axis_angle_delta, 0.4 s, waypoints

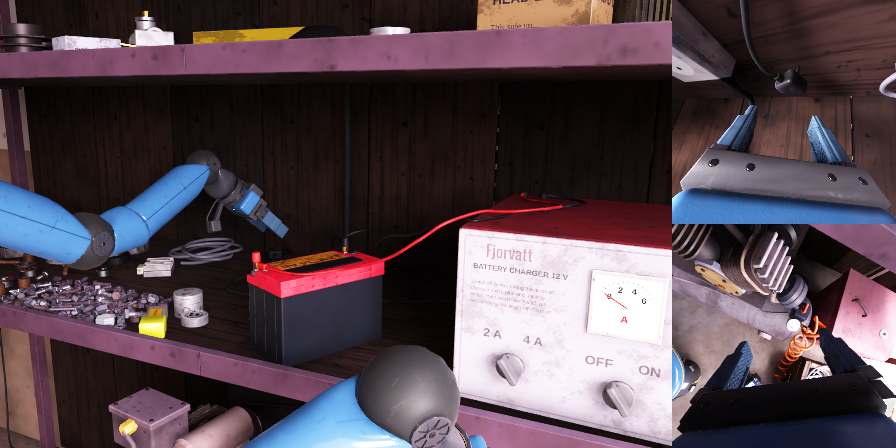R 671 -225 806, 40 28 -87, 90 -31 31, 94. L 700 686 921, 70 24 -67, -32 95 0, 72. Camera 401 -655 1216, 32 93 -21, 95 -32 0

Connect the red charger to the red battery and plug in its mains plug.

left position: 1.1 0.8 -5.6; rotation: 0.94 -0.29 -0.19 2.8
